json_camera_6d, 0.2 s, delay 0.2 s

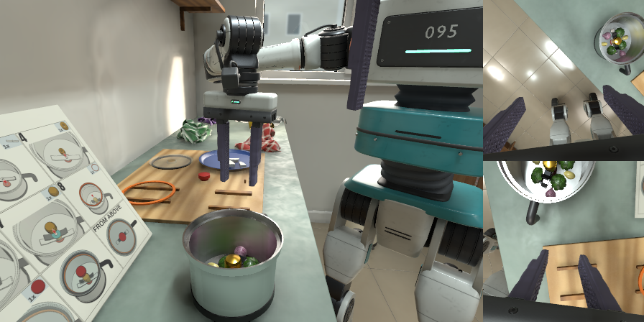R -6 32 538, -2 94 33, -94 -13 30, 49. L 184 -55 262, -1 94 33, -75 -23 62, 128. Base. Camera 334, 1 -94 -33
{"right": {"position": [-0.006, 0.032, 0.538], "rotation": [-0.329, 0.305, -0.894, -0.944, -0.128, 0.304], "gripper": 0.049}, "left": {"position": [0.184, -0.055, 0.262], "rotation": [-0.662, 0.242, -0.710, -0.750, -0.232, 0.620], "gripper": 0.128}, "base": [0.000, 0.000, 0.000]}

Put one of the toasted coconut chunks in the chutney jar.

{"right": {"position": [-0.012, 0.009, 0.653], "rotation": [-0.329, 0.312, -0.891, -0.944, -0.124, 0.305], "gripper": 0.049}, "left": {"position": [0.184, -0.055, 0.262], "rotation": [-0.661, 0.241, -0.710, -0.750, -0.231, 0.620], "gripper": 0.128}, "base": [0.000, 0.000, 0.001]}
